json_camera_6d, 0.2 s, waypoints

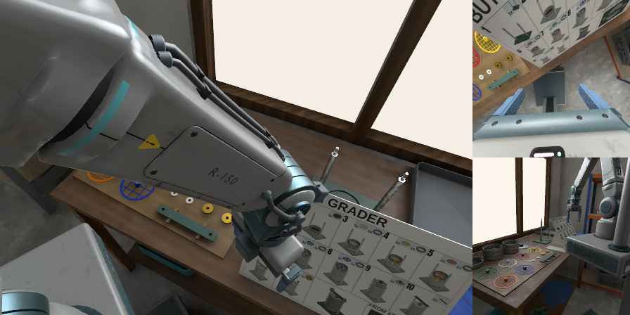R 42 174 493, -2 63 78, 59 64 -50, 110. Base. Camera 753, 2 -62 -78
{"arm": {"position": [0.042, 0.174, 0.493], "rotation": [0.808, -0.451, 0.379, 0.589, 0.637, -0.498], "gripper": 0.110}, "base": [0.000, 0.000, 0.000]}

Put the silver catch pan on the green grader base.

{"arm": {"position": [0.042, 0.174, 0.493], "rotation": [0.808, -0.452, 0.379, 0.589, 0.637, -0.497], "gripper": 0.110}, "base": [0.015, 0.001, 0.121]}
